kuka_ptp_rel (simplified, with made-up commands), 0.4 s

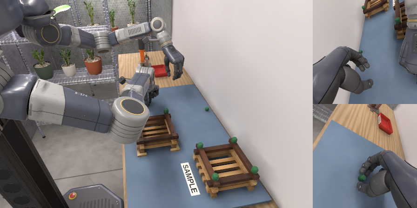R joints -3 66 -88 67 70 -46 -5, 453 187 35, 0 0 -100, 26 96 0, 21, tips 15 29 124, 24 65 125, 6 65 125, -10 40 66, -21 39 59. L joints 45 68 -63 68 85 -78 -46, 585 228 147, -1 0 -100, -50 86 0, 27, tips 15 -26 125, 24 -68 125, 7 -67 125, -10 -40 66, -21 -39 60. Torso joints 655. Base. Camera 373 -596 586, 13 80 -58, 98 -18 -3

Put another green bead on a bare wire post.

R: PTP_REL {A1 0.02, A2 -0.29, A3 -0.05, A4 -0.21, A5 -0.09, A6 0.23, A7 -0.23}
R: GRIP(8.0)
R: SET_thumb({thumb_x -0.9, thumb_y 4.4, thumb_z 0.0})
R: SET_index({index_x 0.0, index_y -5.3, index_z 0.1})
R: SET_middle({middle_x 0.0, middle_y -5.8, middle_z 0.1})
L: GRIP(26.8)
